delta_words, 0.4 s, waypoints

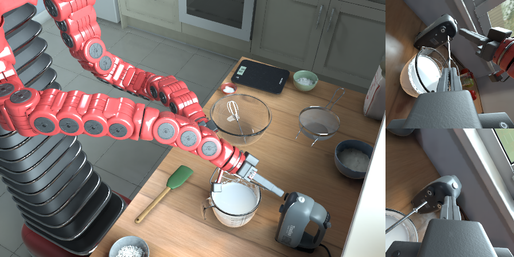R 224 882 611, 81 53 -26, 15 -60 -78, 0. L 93 912 729, 53 29 -80, -21 -87 -45, 3. Camera 1093, 0 72 69, 100 0 0

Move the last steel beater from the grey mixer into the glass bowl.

R left 23 up 38 away 9 tipaway 0 L right 31 up 42 away 157 tipaway 24 cw 12 tipright 1 close 3
